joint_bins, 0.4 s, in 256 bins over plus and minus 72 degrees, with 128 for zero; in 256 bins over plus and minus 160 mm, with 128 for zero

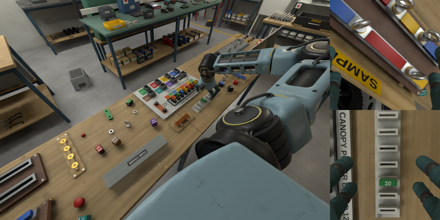R joints 46 109 -69 112 -110 69 15, 313 -592 964, 1 -38 -92, -100 1 -1, 72, tips 19 -44 131, 19 44 131, -19 44 131, -19 -45 131. L joints 132 99 -116 125 -86 106 -19, 335 398 1083, 0 0 -100, 68 -73 0, 112, tips 19 66 131, 19 -66 131, -19 -66 131, -19 66 131. Torso joints 753. Base. Head -45 51. Camera 105 -53 1448, 45 -44 -78, -70 -71 0

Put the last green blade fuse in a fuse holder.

127 128 127 128 127 127 129 165 128 128 128 128 128 128 128 128 128 128 128 128 128 128 128 128 128 128 128 255 128 128 128 128 128 128 128 128 128 128 128 128 128 128 128 128 128 128
